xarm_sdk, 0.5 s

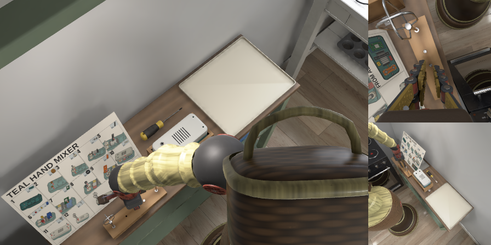R 313 399 103, 1 1 -100, -100 -7 -1, 15. Base. Camera -38 339 1439, 39 -13 -91, -33 -94 -1
arm.set_servo_cartesian([312.7, 398.6, 102.8, -179.3, 0.3, -86.0])
arm.set_gripper_position(96)
base.move(0.0, 0.0, 0.0)

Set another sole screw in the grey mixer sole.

arm.set_servo_cartesian([309.8, 399.3, 83.1, -179.5, 0.7, -86.1])
base.move(-0.1, -0.1, 0.0)
